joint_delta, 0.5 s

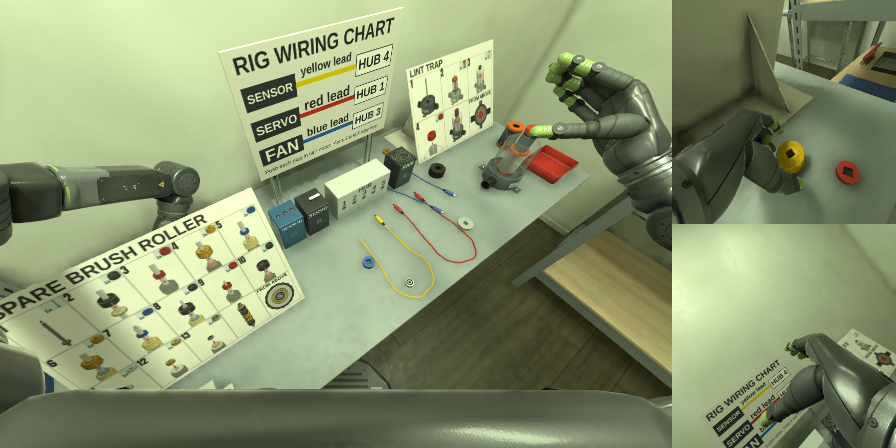R joints 152 25 145 128 112 96 84, 411 -298 438, 46 89 0, 82 -42 39, 96, tips 15 -12 123, 21 106 124, 4 106 125, -13 107 122, -28 104 102. L joints 87 46 -125 75 -77 97 44, 357 433 48, -7 42 -90, 99 17 0, 52, tips 15 -1 124, 15 -92 126, 6 -44 74, -10 -40 66, -21 -39 59. Torso joints 390. Base. Head 0 54. Camera 65 0 622, 58 0 -81, 0 -100 0

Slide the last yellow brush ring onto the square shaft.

L468490500473494476489500i500500500m500500500r500500500l500500500 B500500500 E499499
